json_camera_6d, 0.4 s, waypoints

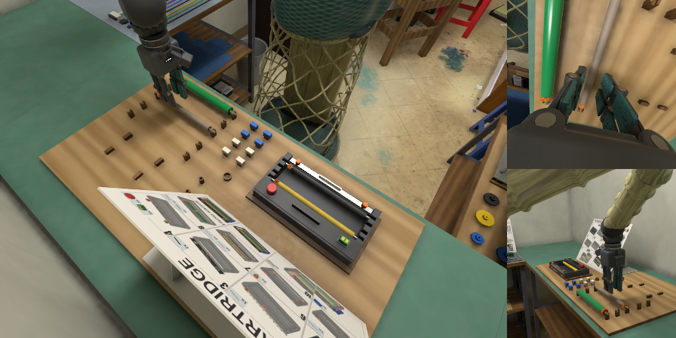R -219 -206 710, 0 53 85, -63 66 -41, 28. Camera 585, 1 -52 -85
{"arm": {"position": [-0.219, -0.206, 0.710], "rotation": [0.776, 0.538, -0.330, -0.631, 0.658, -0.411], "gripper": 0.028}}

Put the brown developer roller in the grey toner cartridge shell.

{"arm": {"position": [-0.215, -0.185, 0.738], "rotation": [0.776, 0.542, -0.323, -0.631, 0.656, -0.415], "gripper": 0.028}}
